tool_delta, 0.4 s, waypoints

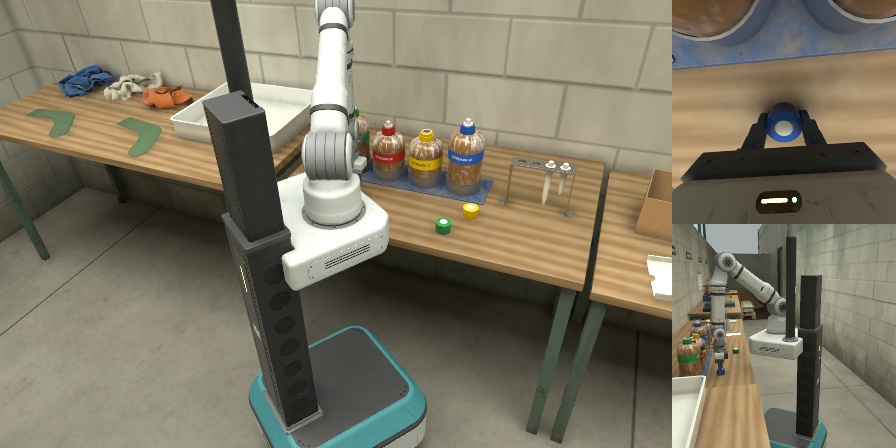R -23 950 1466, 0 100 1, 90 1 -44, 44. Base. Camera 966, -5 60 80, 100 8 0

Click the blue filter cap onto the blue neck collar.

R501501478500500500490
